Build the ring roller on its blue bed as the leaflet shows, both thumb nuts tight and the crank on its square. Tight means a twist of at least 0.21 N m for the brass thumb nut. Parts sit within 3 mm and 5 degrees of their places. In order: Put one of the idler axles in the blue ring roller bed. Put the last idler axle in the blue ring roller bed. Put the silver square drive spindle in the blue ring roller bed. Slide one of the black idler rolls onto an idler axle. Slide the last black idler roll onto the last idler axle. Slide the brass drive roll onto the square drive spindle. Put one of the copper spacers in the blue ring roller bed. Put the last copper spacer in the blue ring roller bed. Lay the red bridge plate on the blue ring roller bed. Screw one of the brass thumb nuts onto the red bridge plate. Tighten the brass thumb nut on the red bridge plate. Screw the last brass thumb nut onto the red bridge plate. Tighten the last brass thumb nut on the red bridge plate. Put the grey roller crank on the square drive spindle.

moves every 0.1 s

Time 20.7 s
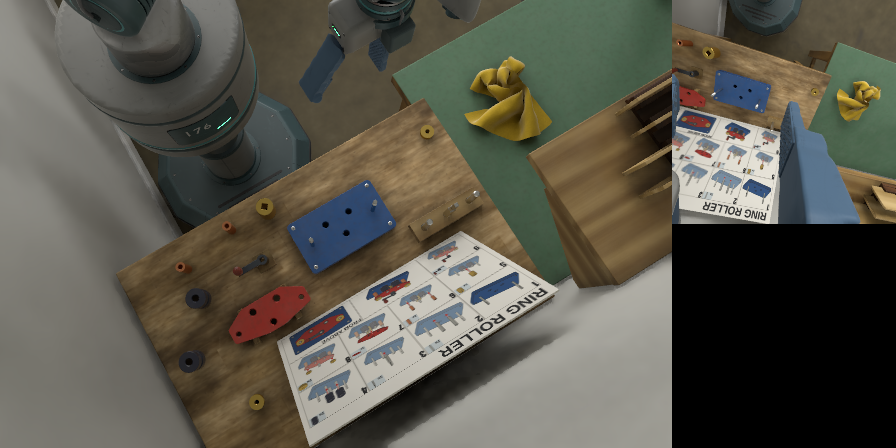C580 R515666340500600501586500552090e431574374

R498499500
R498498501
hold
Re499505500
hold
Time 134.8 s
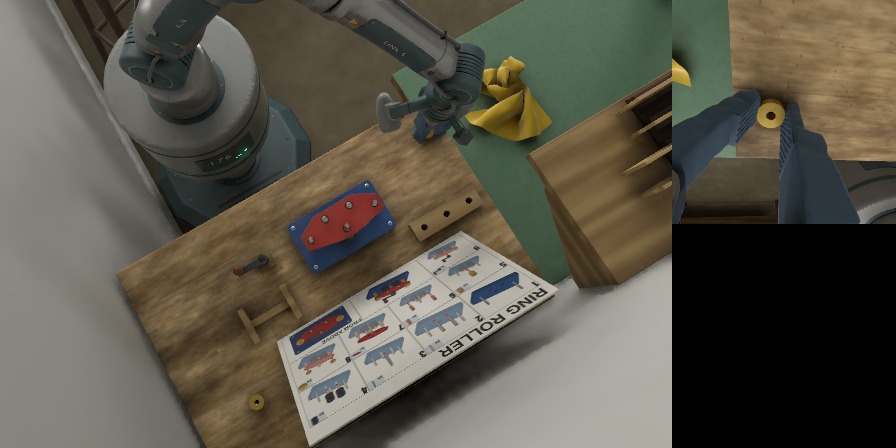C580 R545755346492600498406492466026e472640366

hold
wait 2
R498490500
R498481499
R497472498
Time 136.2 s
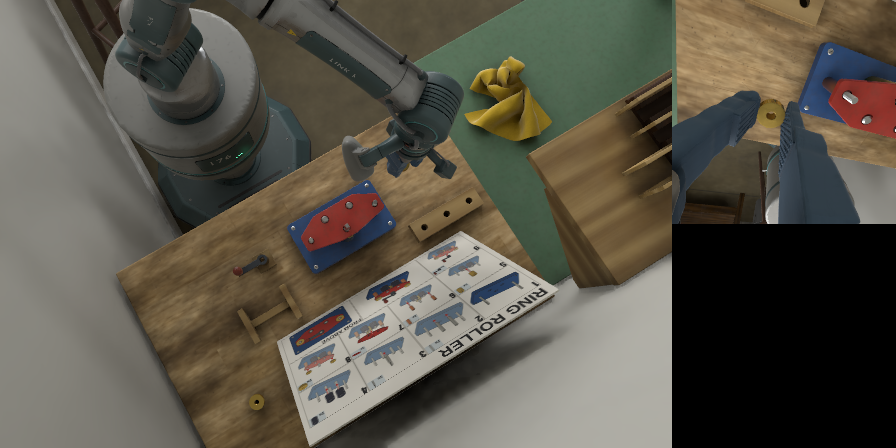C580 R528732319493600497416492447026e454632361

R472481460499490500500
R476486465499492501500
R481493473499494501500
R489504485
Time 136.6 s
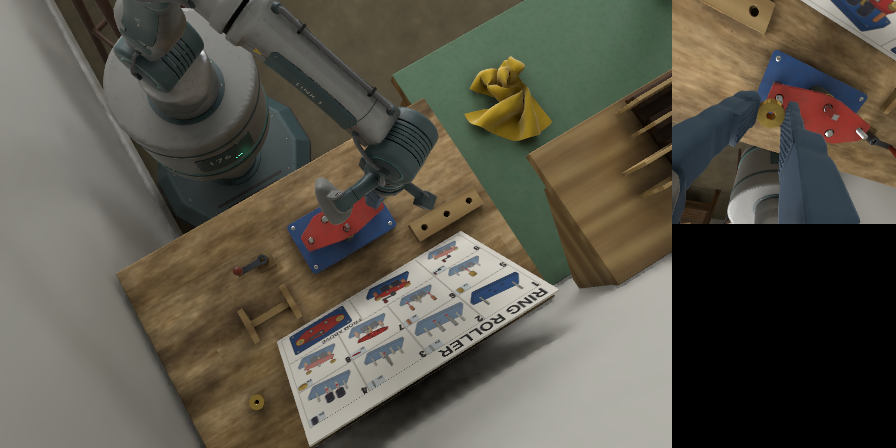C580 R519727304493600496423492437026e449631359

R496510496499499500500
R499509500
hold
hold
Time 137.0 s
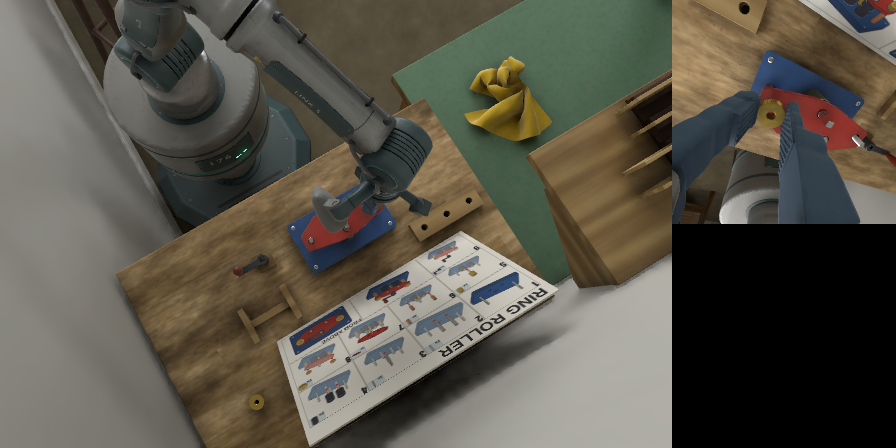C580 R518730303493600495424491436026e449632358

hold
R499499501
R499500501
R499502501
R499503501
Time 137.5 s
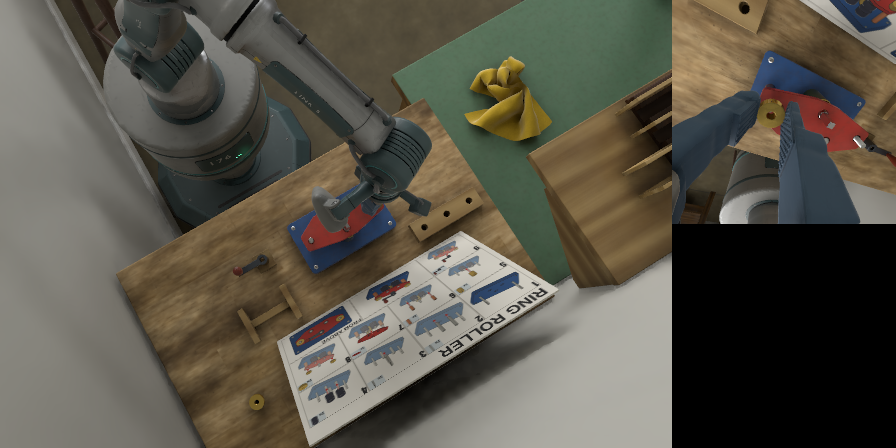C580 R518731303493600495424491436026e450632358

R499504501
R499504501
R499505500
R499505500500499499500
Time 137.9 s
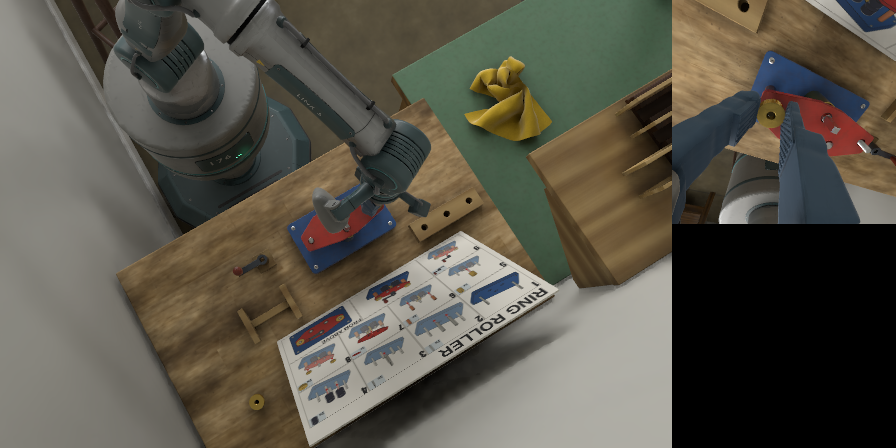C580 R518733303493600495424491436026e450632357

R499504500
R498503500
R499502500
R499501500
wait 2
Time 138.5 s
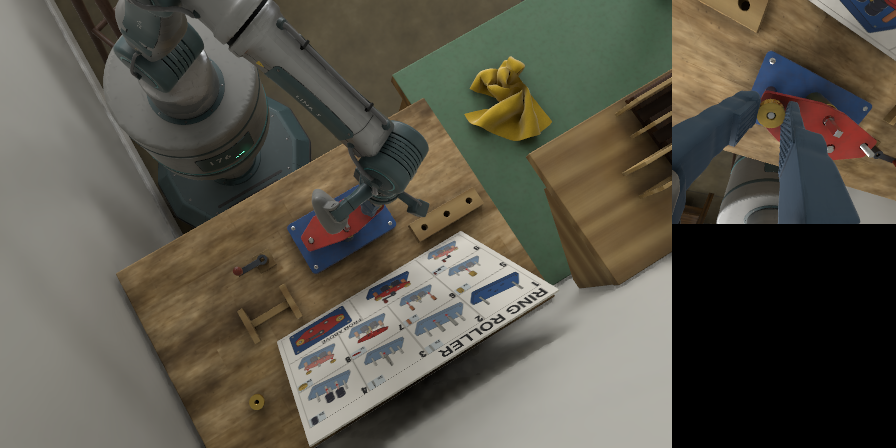C580 R518735303494600495424492435026e450632357

R498501502500516500500
R497501503500533500500
R497501505500545499500
R498501506500553499500
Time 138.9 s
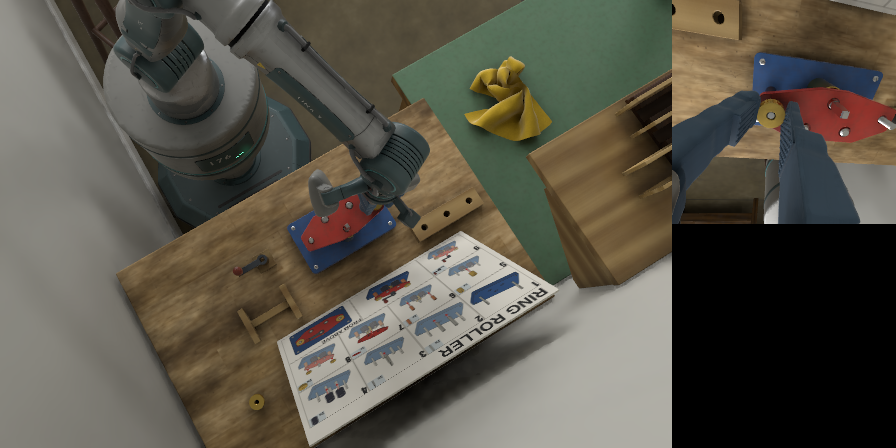C580 R517735305492600498405492471026e451632357

R499501507500557499500
R501501507501558499500
R502501506500558499500
R504501506500558499500
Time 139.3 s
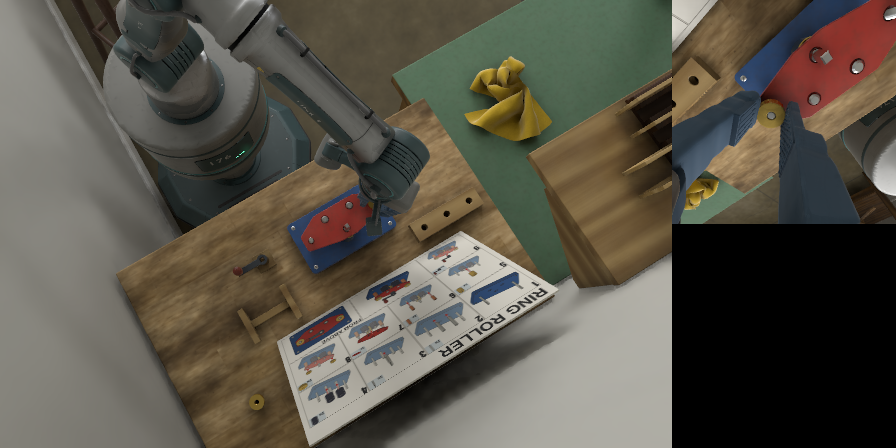C580 R517735307493600504415492552025e451633356

R505501504500558499500
R506501503500557499500
R506501502500557499500
R507501500499558498500
